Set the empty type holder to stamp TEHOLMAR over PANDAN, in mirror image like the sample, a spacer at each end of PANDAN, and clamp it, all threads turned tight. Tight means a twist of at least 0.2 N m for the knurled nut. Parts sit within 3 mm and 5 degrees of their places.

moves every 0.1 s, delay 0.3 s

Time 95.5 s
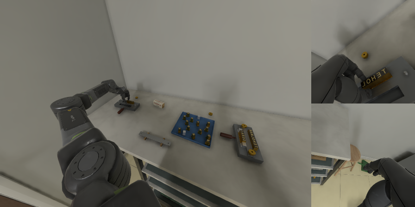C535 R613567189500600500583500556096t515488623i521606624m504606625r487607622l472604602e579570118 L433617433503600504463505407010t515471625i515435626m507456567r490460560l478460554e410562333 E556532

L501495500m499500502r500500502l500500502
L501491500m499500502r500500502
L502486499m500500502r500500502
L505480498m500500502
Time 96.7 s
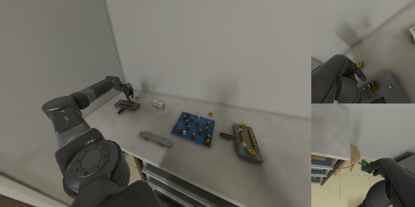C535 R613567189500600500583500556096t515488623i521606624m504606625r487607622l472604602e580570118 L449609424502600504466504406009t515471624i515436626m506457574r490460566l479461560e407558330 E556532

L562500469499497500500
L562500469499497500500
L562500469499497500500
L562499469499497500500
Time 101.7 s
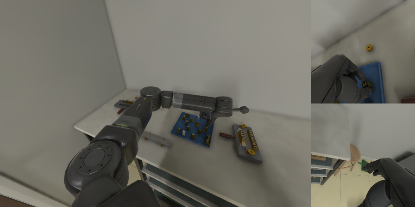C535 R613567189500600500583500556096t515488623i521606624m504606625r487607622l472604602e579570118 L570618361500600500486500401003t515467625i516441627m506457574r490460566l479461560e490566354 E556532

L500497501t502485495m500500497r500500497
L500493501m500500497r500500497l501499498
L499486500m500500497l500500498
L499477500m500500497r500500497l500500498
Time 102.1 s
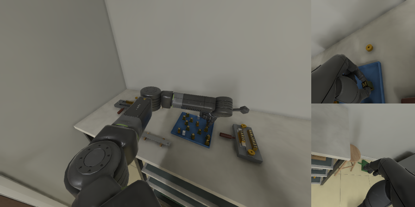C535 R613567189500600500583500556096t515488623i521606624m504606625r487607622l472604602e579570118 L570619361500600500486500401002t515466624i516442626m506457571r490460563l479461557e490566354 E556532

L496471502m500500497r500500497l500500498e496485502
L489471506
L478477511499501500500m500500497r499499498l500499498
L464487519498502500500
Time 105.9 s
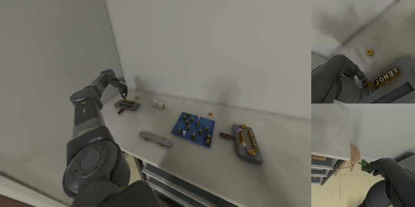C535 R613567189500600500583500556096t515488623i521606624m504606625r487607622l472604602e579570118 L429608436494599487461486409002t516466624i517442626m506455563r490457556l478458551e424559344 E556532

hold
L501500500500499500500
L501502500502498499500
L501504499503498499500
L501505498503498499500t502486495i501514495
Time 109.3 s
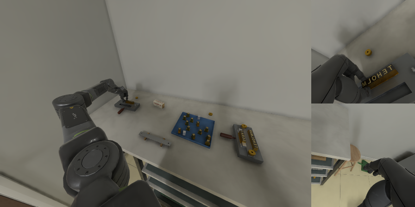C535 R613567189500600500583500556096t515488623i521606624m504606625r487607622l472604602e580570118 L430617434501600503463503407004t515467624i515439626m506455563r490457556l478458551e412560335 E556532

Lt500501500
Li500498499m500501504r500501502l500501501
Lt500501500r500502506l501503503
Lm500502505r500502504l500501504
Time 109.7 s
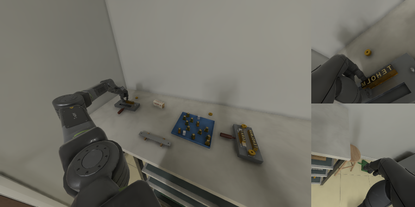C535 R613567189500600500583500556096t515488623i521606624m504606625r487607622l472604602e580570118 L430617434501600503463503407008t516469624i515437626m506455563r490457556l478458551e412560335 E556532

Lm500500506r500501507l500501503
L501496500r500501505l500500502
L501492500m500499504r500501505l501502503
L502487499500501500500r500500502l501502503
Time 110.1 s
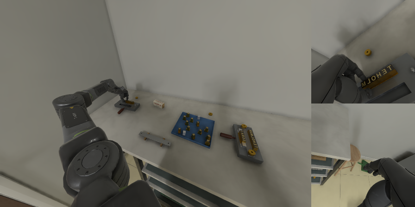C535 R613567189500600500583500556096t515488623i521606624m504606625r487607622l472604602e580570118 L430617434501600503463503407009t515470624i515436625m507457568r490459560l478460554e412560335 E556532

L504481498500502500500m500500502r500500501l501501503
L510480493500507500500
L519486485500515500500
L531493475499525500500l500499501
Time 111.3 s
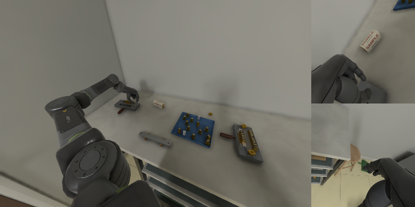C535 R613567189500600500583500556096t515488623i521606624m504606625r487607622l472604602e580570118 L458609411502600501406503466009t515470624i515435625m507457574r490460566l479461559e410560333 E556532

L555499456499546500500
L555499456500546501500
L555499456500546501500
L555500456500545500500
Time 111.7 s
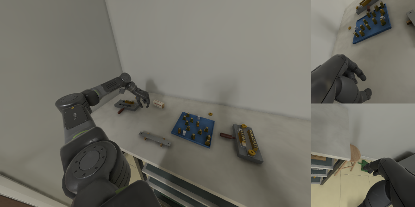C535 R613567189500600500583500556096t515488623i521606624m504606625r487607622l472604602e579570118 L479608394502600500404502526009t515470624i515435625m507457574r490460566l479461559e417560340 E556532

L554500457499545500500
L553499457500545500500e550495524
L553499457500545500500e558493522
L550501459500542500500e559494518
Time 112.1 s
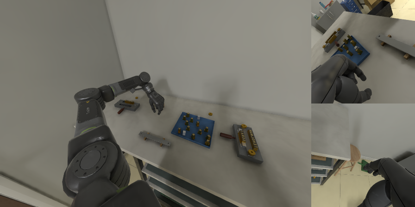C535 R613567189500600500583500556096t515488623i521606624m504606625r487607622l472604602e579570118 L502609374501600499444501583009t515470624i515435625m507457574r490460566l479461559e432559349 E556532

L544505463500537500500e556497513
L535507471500529500500
L523505481500520500500
L511504490500510500500
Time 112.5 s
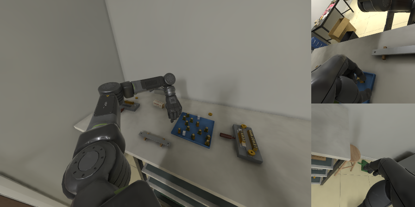C535 R613568189500600500583500556096t515488623i521606624m504606625r487607622l472604602e579570118 L519609360500600499492501600009t515470624i515435625m507457574r490460566l479461559e454557356 E556532

hold
L500500499
hold
L500500500500500500500
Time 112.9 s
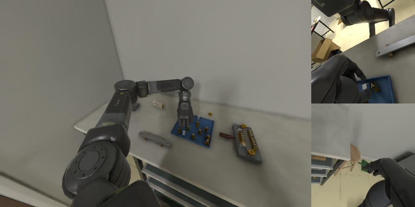C535 R613567189500600500583500556096t515488623i521606624m504606625r487607622l472604602e579570118 L528611352500600500517500599009t515470624i515435625m507457574r490460566l479461559e463557357 E556532

hold
L498505501500501500500
L495510502
L494514502
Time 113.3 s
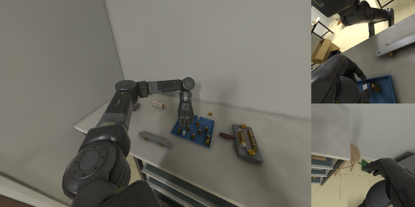C535 R613567189500600500583500556096t515488623i521606624m504606625r487607622l472604602e579570118 L528611352500600500517500598009t515470624i515435625m507457574r490460566l479461559e463558357 E556532

L496515501500501500500
L498513500
L499509500
L500504500
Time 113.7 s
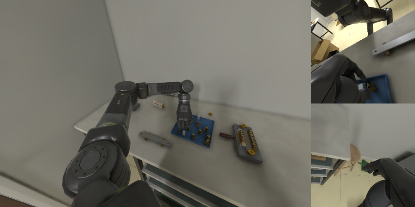C535 R613567189500600500583500556096t515488623i521606624m504606625r487607622l472604602e579570118 L526616353500600500518500598009t515470624i515435625m507457574r490460566l479461559e462559357 E556532

hold
hold
hold
hold
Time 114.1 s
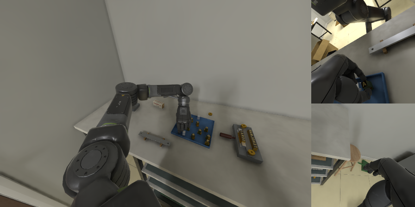C535 R613567189500600500583500556096t515488623i521606624m504606625r487607622l472604602e579570118 L526619353500600500519500598009t515470624i515435625m507457574r490460566l479461559e463560357 E556532

hold
L499500500
L498500500
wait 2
L500499500
hold
Lt500496500i500504500
hold
Li500504500
Lt499497500i500504500
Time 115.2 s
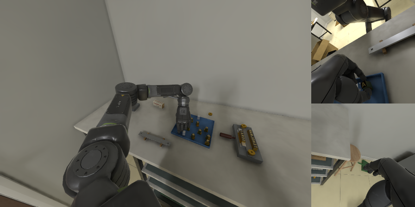C535 R613567189500600500583500556096t515488623i521606624m504606625r487607622l472604602e579570118 L526619353500600500519500598009t515470624i515436625m507457574r490460566l479461559e462560357 E556532

Lt499497500i500504500
Lt500499500i500502500
Lt501494498i501507498m500500499r500500499l500500499
Lt502489496i502512495m500500497r500500497l500500497
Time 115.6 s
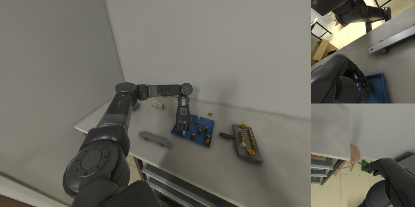C535 R613567189500600500583500556096t515488623i521606624m504606625r487607622l472604602e579570118 L526619353500600500519500598004t515467624i515440626m507457574r490460566l479461559e462560357 E556532

L500498500t501487496i502513495l501500497
L500493500t501486495i502513495m500500497r500500497
L500485500m500500497r500500497l501499498
L499475501m500500497l500500498
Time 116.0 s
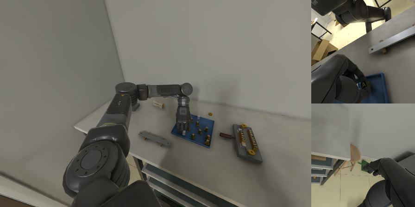C535 R613567189500600500583500556096t515488623i521606624m504606625r487607622l472604602e579570118 L526619353500600500519500598002t515466624i516442625m507456572r490460564l479461557e462560357 E556532

L496471503501496500500m500500497r500500497l500500498
L489473509501491500500t502486496m500500497r500500497l500500498
L478481517501482500500
L467489527501473500500m500500497r500499498l500499498
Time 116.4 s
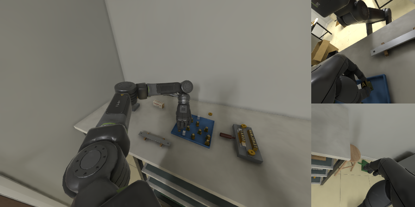C535 R613567189500600500583500556096t515488623i521606624m504606625r487607622l472604602e579570118 L526612353500600500519500598002t515465624i516442625m507456568r490460561l479460555e461558357 E556532

L458496534501466500500
L453499539502461500500
L450500541502459501500m500499498r499499499l500499499
L450499541502458501500
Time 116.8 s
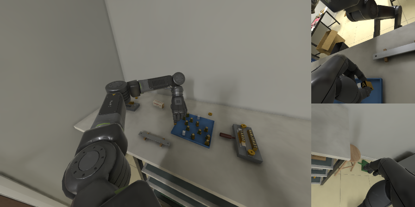C535 R613567189500600500583500556096t515488623i521606624m504606625r487607622l472604602e579570118 L516606361500600501491499600002t516465624i516442625m507456565r491459558l479460552e446558354 E556532

L450499541502458501500
L451499541502458502500r500499499
L452500541501459502500
Re500501500 L452499541501459502500e476505483
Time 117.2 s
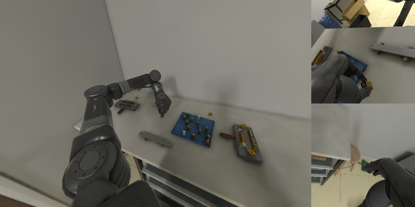C535 R613567189500600500583500556096t515488623i521606624m504606625r487607622l472604602e579570118 L497606377498600503439496579002t516465624i516442625m507455563r490458557l478459551e427559346 E556532

L452499542501459502500
L451499542501458502500
L452500542501459503500
L452499542501458503500
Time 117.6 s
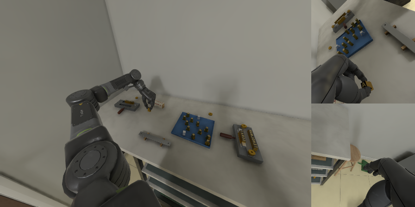C535 R613567189500600500583500556096t515488623i521606624m504606625r487607622l472604602e579570118 L475606396494600501404494527002t516465624i516442625m507455563r490458556l478458551e417560340 E556532

L452499542500458503500
L451499542500458503500
L452499542500459503500
L452499543500459503500
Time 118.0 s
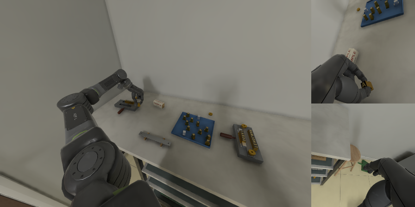C535 R613567189500600500583500556096t515488623i521606624m504606625r487607622l472604602e579570118 L458606410492600497403491477002t516465624i516442625m507455563r490458556l478458551e414560337 E556532

L455500540499461502500
L460503537499465502500
L470505529500472502500
L481505519500482502500
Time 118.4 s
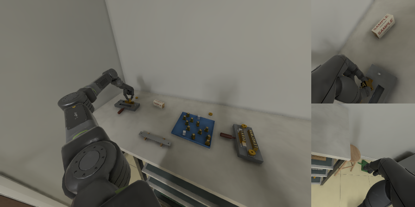C535 R613567189500600500583500556096t515488623i521606624m504606625r487607622l472604602e580570118 L438606427492599491431488429002t516465624i516442625m507455563r490458556l478458551e419559341 E556532

L491502510500490502500
hold
hold
L502499500
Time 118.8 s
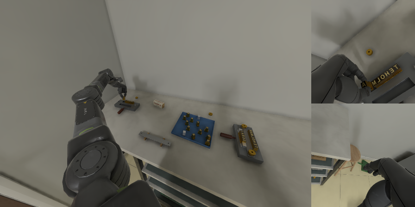C535 R613567189500600500583500556096t515488623i521606624m504606625r487607622l472604602e580570117 L426608436495599487459486410002t516465624i516442625m507455563r490458556l478458551e427559346 E556532

hold
hold
hold
hold
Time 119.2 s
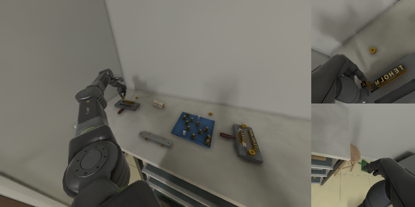C535 R613567189500600500583500556096t515488623i521606624m504606625r487607622l472604602e580570118 L426608437495599487461486409002t516465624i516442625m507455563r490458556l478458551e428559346 E556532

L502498499
L503498499
hold
hold
hold
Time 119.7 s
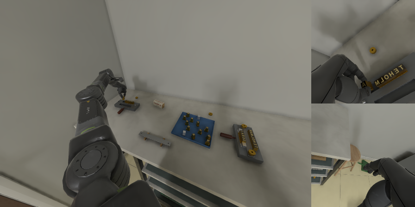C535 R613567189500600500583500556096t515488623i521606624m504606625r487607622l472604602e579570118 L426608437494599487461486409002t516465624i516442625m507455563r490458556l478458551e427559346 E556532

hold
L502499498501500499500
L503500497
L502502497501500499500
L502504499
L501505500
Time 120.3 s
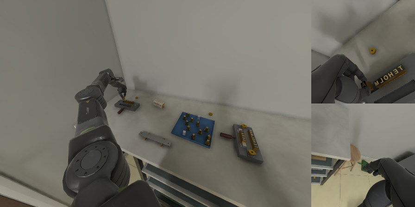C535 R613567189500600500583500556096t515488623i521606624m504606625r487607622l472604602e579570118 L426608437495599488461487409002t516465624i516442625m507455563r490458556l478458551e425559345 E556532

L502505500
L503505499
L502505499
L502505499
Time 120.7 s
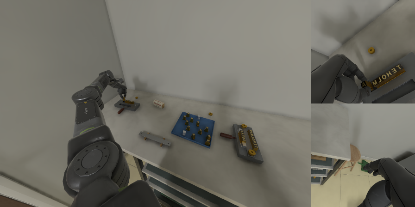C535 R613567189500600500583500556096t515488623i521606624m504606625r487607622l472604602e580570118 L427610437496599488461488409002t516465624i516442625m507455563r490458556l478458551e425559345 E556532

L502504500
L502504500
L502503501
L502501502
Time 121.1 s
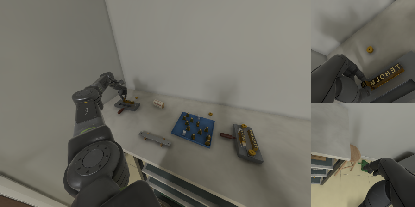C535 R613567189500600500583500556096t515488623i521606624m504606625r487607622l472604602e580570118 L427613436496599488461488409002t516465624i516442625m507455563r490458556l478458551e424559344 E556532

L502500502502500500500
L501501499504500499500
L500503497507500497500
L501504496508500496500e476501483
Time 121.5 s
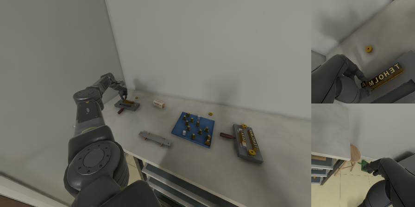C535 R613567189500600500583500556096t515488623i521606624m504606625r487607622l472604602e580570118 L427614437496599488460488409002t516465624i516442625m507455563r490458556l478458551e425560345 E556532

L501504496507500497500e478503484
L502503496505500498500
L502501497503500498500
L502500498
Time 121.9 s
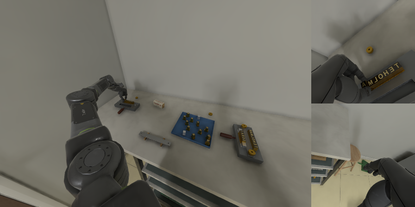C535 R613567189500600500583500556096t515488623i521606624m504606625r487607622l472604602e580570118 L427615436500600497460497408002t516465624i516442625m507455563r490458556l478458551e417560339 E556532

hold
hold
Lt502490497i501509497
L502500500t500497499i500503499
